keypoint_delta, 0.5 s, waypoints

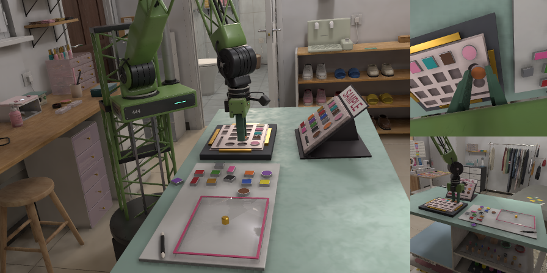R 73 446 1166, 0 100 0, -23 0 -97, 28. Base. Camera 495, -3 34 94, 100 10 0

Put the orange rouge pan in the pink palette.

R498508509494500475506501529 B500500500
